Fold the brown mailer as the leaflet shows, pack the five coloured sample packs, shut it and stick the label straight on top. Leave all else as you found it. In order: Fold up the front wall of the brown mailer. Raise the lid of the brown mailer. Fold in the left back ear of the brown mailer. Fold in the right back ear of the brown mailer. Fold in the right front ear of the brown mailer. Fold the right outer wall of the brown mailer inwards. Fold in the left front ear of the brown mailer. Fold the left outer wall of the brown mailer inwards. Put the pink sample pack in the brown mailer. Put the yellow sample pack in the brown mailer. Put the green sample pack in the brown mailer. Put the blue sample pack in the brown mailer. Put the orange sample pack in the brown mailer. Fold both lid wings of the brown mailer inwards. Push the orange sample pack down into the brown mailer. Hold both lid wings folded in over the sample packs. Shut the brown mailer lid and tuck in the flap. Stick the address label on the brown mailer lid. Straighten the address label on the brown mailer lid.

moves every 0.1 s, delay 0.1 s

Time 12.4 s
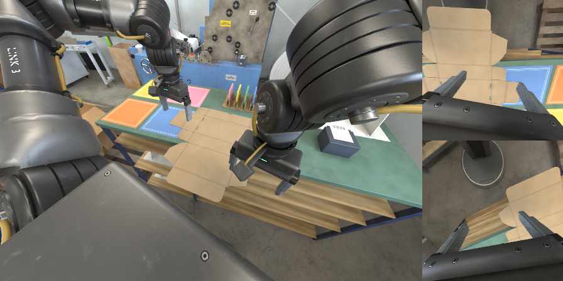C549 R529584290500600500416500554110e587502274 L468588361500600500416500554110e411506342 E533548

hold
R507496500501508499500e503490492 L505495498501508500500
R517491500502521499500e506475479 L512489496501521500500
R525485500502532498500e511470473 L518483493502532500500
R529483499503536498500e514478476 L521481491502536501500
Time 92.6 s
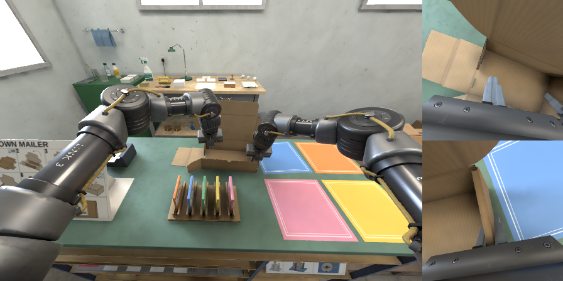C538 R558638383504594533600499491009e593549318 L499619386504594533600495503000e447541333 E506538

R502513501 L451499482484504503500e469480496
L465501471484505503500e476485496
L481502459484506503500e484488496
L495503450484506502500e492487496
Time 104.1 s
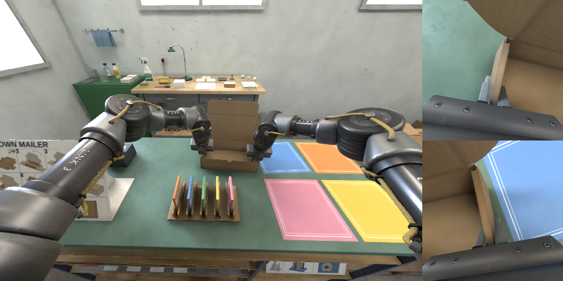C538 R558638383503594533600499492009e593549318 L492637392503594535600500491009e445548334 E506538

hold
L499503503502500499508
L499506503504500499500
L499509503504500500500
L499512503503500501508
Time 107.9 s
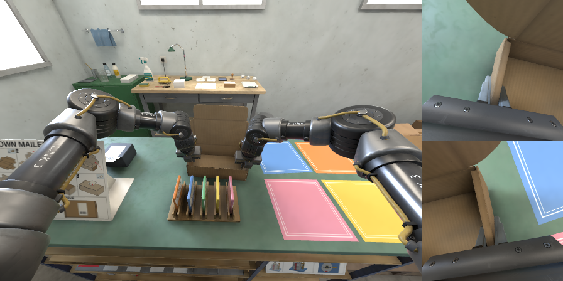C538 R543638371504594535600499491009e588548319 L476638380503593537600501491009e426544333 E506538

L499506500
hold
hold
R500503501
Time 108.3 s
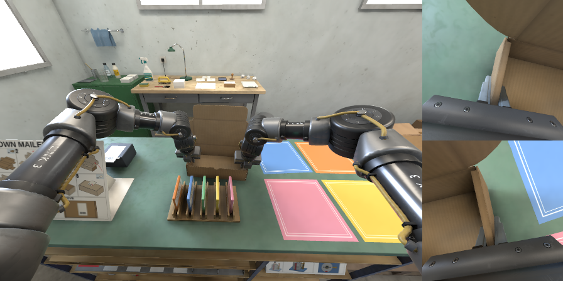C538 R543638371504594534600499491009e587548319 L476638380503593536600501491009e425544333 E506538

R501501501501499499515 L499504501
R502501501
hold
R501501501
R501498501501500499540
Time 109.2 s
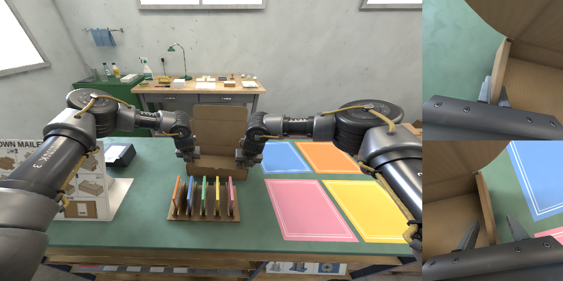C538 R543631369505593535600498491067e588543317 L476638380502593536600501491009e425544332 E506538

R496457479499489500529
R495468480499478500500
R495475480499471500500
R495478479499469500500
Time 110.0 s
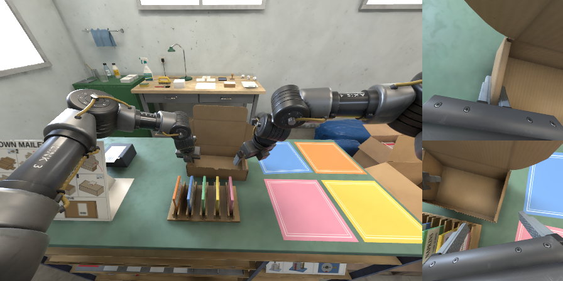C538 R539606352486594533590498543110e603526308 L476638380502593536600501491009e425544333 E506538

R489489475499468500500
R487493475499468500500
R485497475498469500500
R484500475498469500500
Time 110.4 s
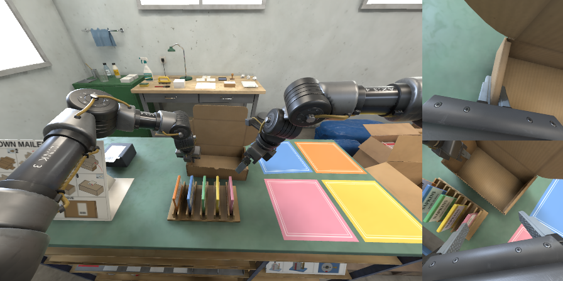C538 R535601343475594524565498576110e608523305 L476638380502593536600501491009e425544332 E506538

R482503475499469501500
R482505474499469501500
R482506474499469500500
R483505476499471500500e489499505
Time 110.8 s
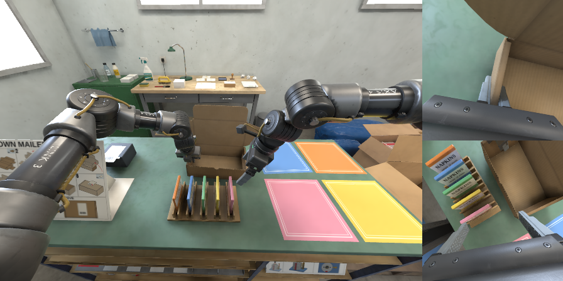C538 R529602333468594511529499596110e608524305 L476638380502593536600501491009e425544332 E506538

R488504484499480500500
hold
R499501499 L499504501
hold
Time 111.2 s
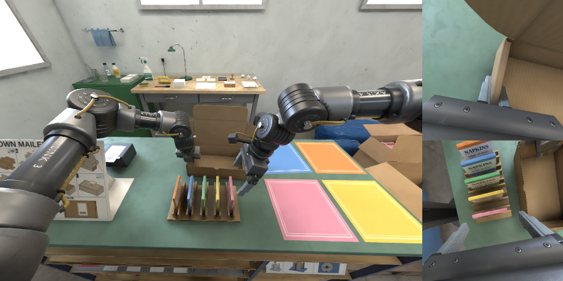C538 R524603326466594501501500600110e605524307 L476638380502593536600501491009e426544332 E506538

hold
hold
R500500500
R500499499
hold
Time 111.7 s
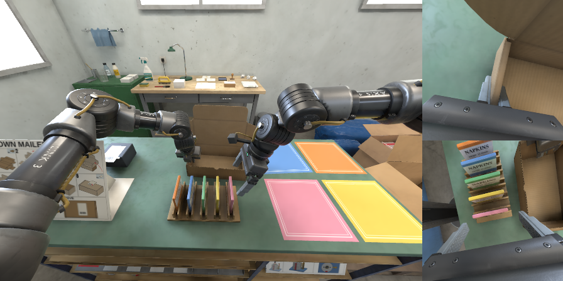C538 R524603326466594501502500600110e605524307 L476638380502593536600501491009e425544332 E506538

R500499500
hold
hold
R495516497
R491530494
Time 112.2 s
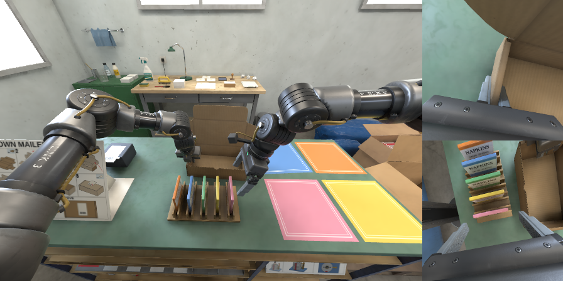C538 R524603325466594501502500600110e605524306 L476638380502593536600501491009e425544332 E506538

R489536494
R490529498500500500494
R492520500
R495514500
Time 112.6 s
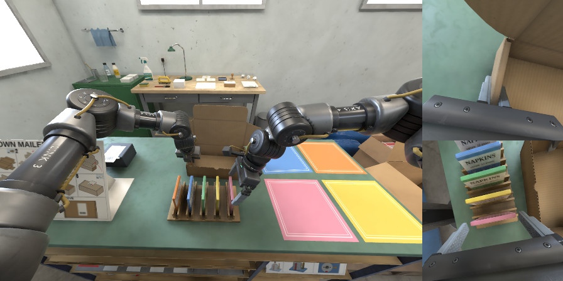C538 R520615323466594500502500600110e602531310 L476638380502593536600501491009e425544332 E506538

hold
R499503500
hold
R499500501500500500490
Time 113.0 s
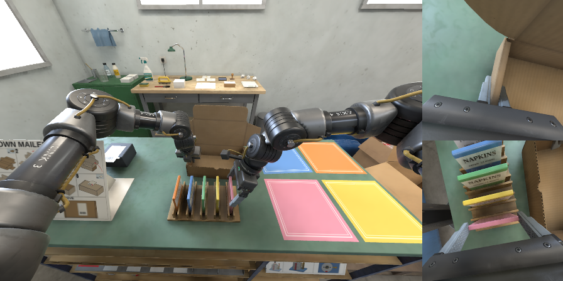C538 R519617324466594501502500600104e601534312 L476638380502593536600501491009e425544332 E506538

R500500501
hold
hold
R500500500500500500492
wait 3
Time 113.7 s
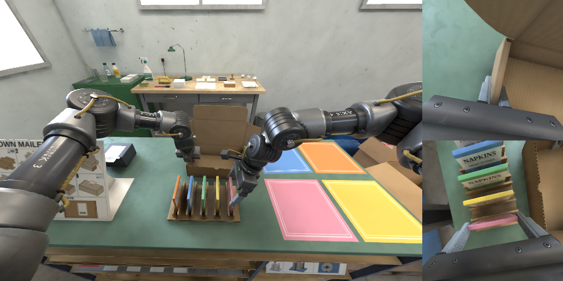C538 R519617324466594501502500600099e601534312 L476638380502593536600501491009e425544332 E506538

R500478501
R500456501
R499440503e502457484
R499442505500502500500e500459484
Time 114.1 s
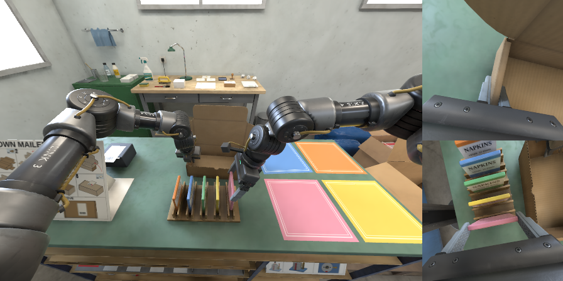C538 R519607324466594501502500600099e601529310 L476638380502593536600501491009e425544332 E506538

R499455512499510499500
R499471519497520498500
R498487523496527497500
R498494526496531496500
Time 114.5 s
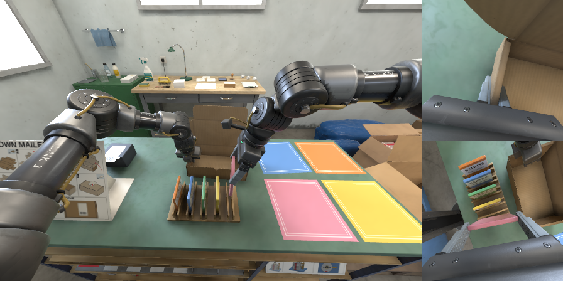C538 R519592328468595504518502598099e600517306 L476638380502593536600501491009e425544333 E506538

R499499527496532496500
R499500529497532496500
R499501530497533496500
R498501529497533496500
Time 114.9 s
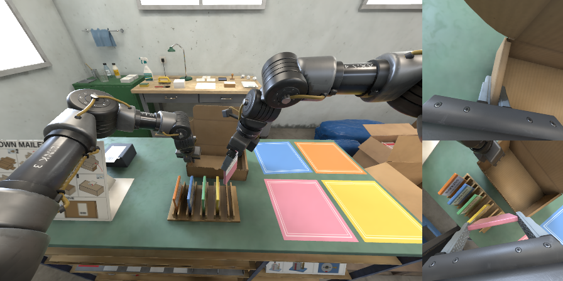C538 R519591339476596511557505582099e593515307 L476638380502593536600501491009e425544333 E506538

R498501529496533496500
R498501529496532496500e469498505
R499501529496532496500e465492501
R499501530497532496500e463493501
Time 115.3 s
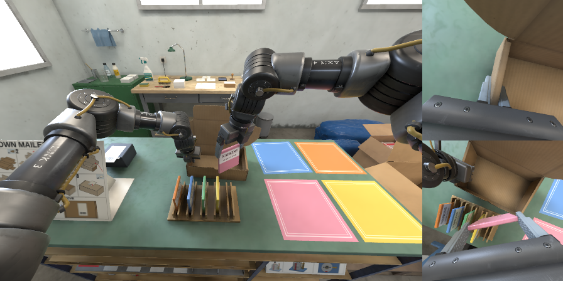C538 R518591349486598513586505551099e582515310 L476638380502593536600501491009e425544332 E506538

R498502528497532496500e461494500
R498504527497532496500e460499501
R498509524497530497500e460505503
R499517521497527497500e464511504
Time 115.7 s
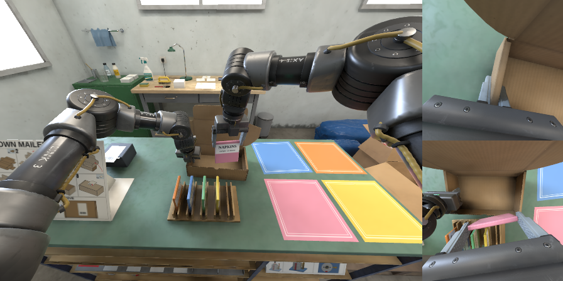C538 R517592360497599512599502510099e568513310 L476638380502593536600501491009e425544332 E506538

R499533514498517498500e478520508
R499548508
R500558502
R500558499
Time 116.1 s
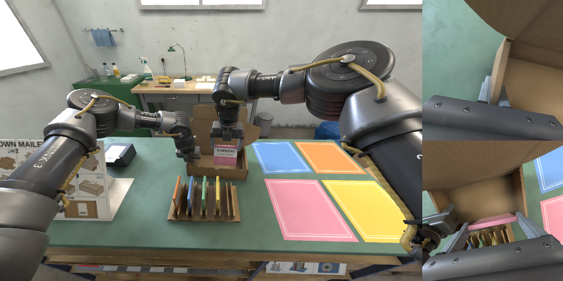C538 R517605365501599510600500490099e558520313 L476638380502593536600501491009e426544332 E506538

R501544500
R500527503501500500500
R501513509504500500500
R501508514508500499500
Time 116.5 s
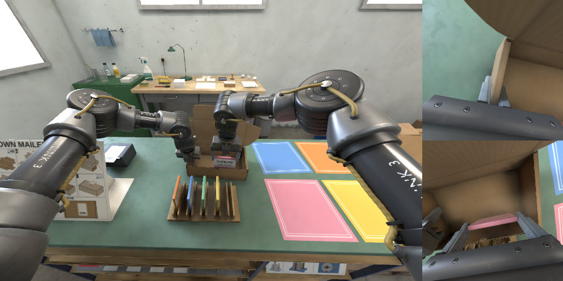C538 R517620365501599511600500490099e559531317 L476638380502593536600501491009e425544332 E506538

R501511521512501499500
R502515526514500498500
R502520527515500498500
R502524527516500498500
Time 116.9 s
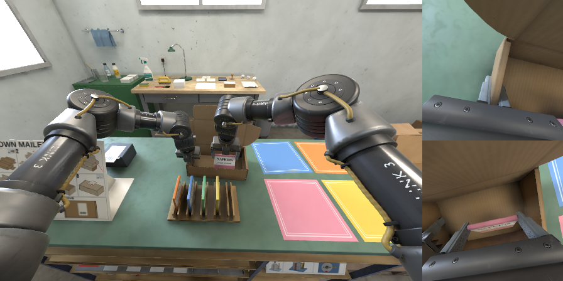C538 R518623372503597524600500490100e559533318 L476638380502593536600501491009e425544333 E506538

R502528524517500498500
R502529520516500499500
R501528515515500498500e502527505
R500524510512500498500e505525503
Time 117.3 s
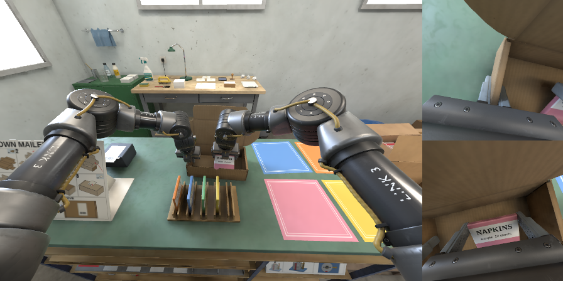C538 R519632381504590543599500490099e559539319 L476638380502593536600501491009e425544332 E506538

R500519506510500499500e504521503
R500515503507500499500
hold
R499505501502500500500
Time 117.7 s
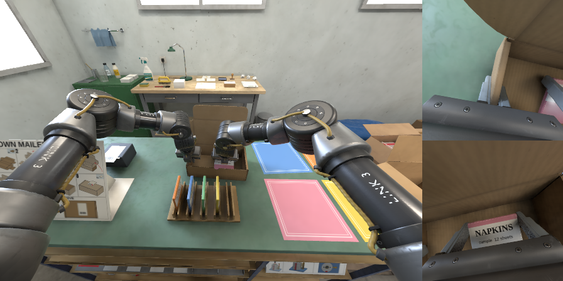C538 R519638383506585553599500489099e560547320 L476638380502593536600501491009e425544332 E506538

hold
hold
R500501501500500500500
L499504501
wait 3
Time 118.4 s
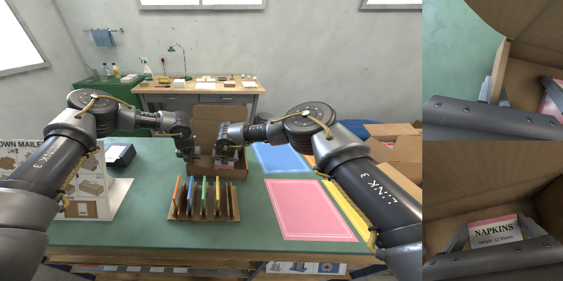C538 R519638383506584553599500490099e560547320 L476638380502593536600501491009e425544333 E506538

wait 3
R500500501500500500511
hold
hold
R500501500
hold
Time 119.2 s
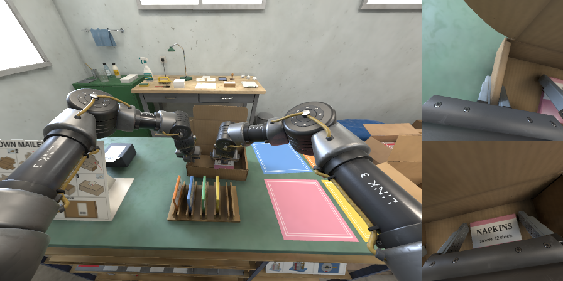C538 R519638383506584553599500490110e560547320 L476638380502593536600501491009e425544332 E506538

R499488496501500500500
R499469490
R498452485
R498447480
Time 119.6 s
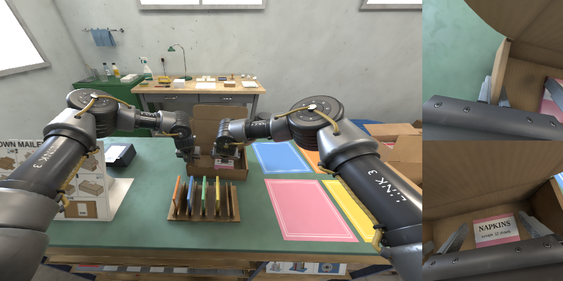C538 R519631381505584554599500490110e562544320 L476638380502593536600501491009e425544332 E506538

R497452477499493499500
R497461476498483498500
R497471474496474497500e530467489
R497476472496470497500
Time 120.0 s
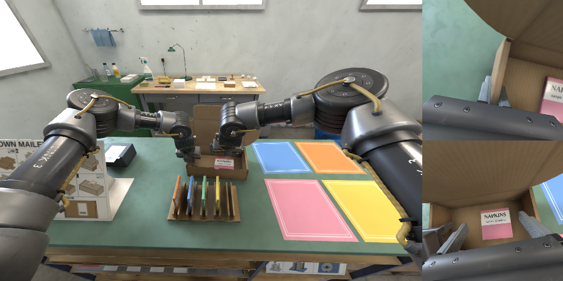C538 R518614372499584554600499503110e568530317 L476638380502593536600501491009e426544333 E506538

R496478470496469497500
R495479468496468497500
R496481468495468497500
R496483467495468496500
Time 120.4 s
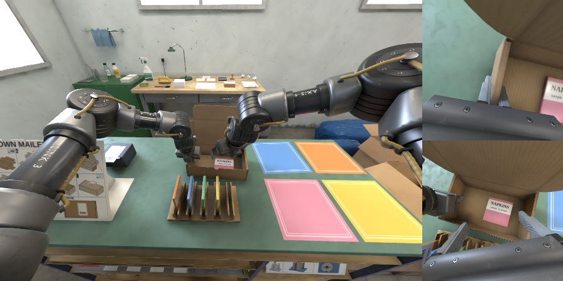C538 R516606361483587546591495542110e580520313 L476638380502593536600501491009e425544332 E506538

R496486467495468497500
R495490466496468497500
R495495465496468497500
R495499464496468497500e511495494
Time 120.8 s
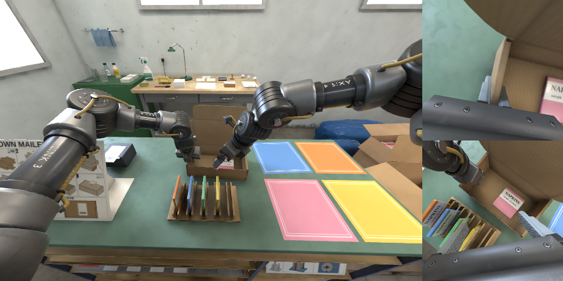C538 R515601348471590532566495575110e589516309 L476638380502593536600501491009e425544332 E506538

R495502463495468497500e508496495
R494504463495468497500e504497497
R494506463496468497500
R495506463496469497500
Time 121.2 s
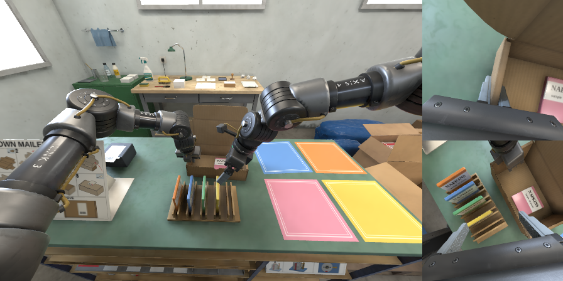C538 R513601334465593514529497596110e593514307 L476638380502593536600501491009e425544332 E506538

R496505471497476498500
R498503485498487499500
hold
hold
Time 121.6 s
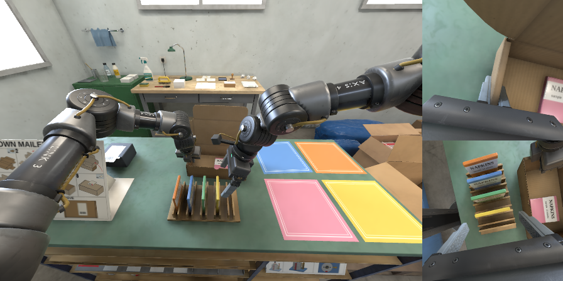C538 R512603324465594502502499600110e592514307 L476638380502593536600501491009e425544332 E506538

hold
R494516498499498500500
R488530496499496500500
R486536497
